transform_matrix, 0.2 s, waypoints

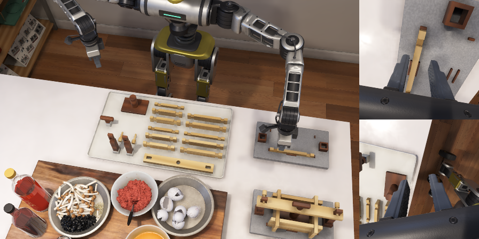R 350 -260 223, 0 0 -100, -84 -54 0, 32. L 451 552 90, -1 7 -100, -99 -10 0, 31. Base. Camera 1197 418 1432, -48 -19 -86, -30 95 -4
right matrix: 0.539 -0.842 0.002 0.350 -0.842 -0.539 0.000 -0.260 0.002 -0.002 -1.000 0.223; gripper: 0.032
left matrix: 0.102 -0.995 -0.006 0.451 -0.992 -0.103 0.068 0.552 -0.068 -0.001 -0.998 0.090; gripper: 0.031
base: 0.000 0.000 0.000

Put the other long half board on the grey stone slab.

left matrix: 0.103 -0.995 -0.004 0.452 -0.993 -0.103 0.056 0.500 -0.056 -0.002 -0.998 0.089
